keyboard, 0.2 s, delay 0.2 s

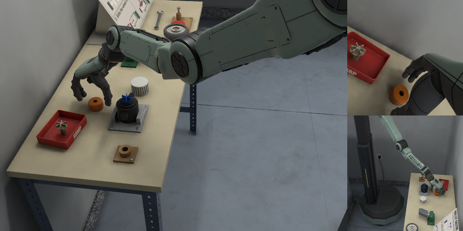R -279 776 982, 0 100 0, -92 0 40, 79, tips 20 7 149, 31 105 150, 8 105 150, -13 48 80. Camera 1657, -2 66 75, 100 3 0

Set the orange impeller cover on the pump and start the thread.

> f3 s1 x32 thumb 0 6 0 index 0 -7 0 middle 0 -7 0
